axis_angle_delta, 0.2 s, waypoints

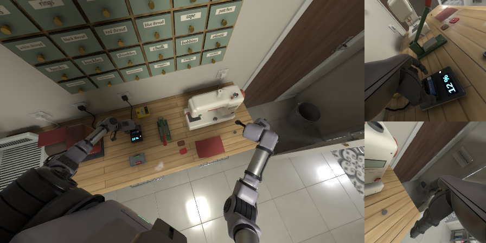R 625 -218 244, 7 -18 -98, 93 -35 13, 96, tips 15 -12 123, 26 105 124, 5 106 125, -16 106 122, -40 102 103. L 289 474 54, 1 -1 -100, -80 60 -1, 39, tips 15 -9 124, 24 -83 126, 5 -44 74, -11 -40 66, -27 -38 59. Base. Camera 209 27 988, 32 18 -93, 49 -87 0

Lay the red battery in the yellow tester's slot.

right position: 0.0 0.0 0.0
left position: -1.7 -1.4 1.4; rotation: -0.90 0.24 -0.36 0.1; gripper: 3.9; thumb: 0.0 0.1 0.0; index: -0.1 0.0 0.0; middle: 0.0 0.0 0.0; ring: 0.0 0.0 0.0; little: 0.0 0.0 0.0
base: 0.0 0.0 0.0
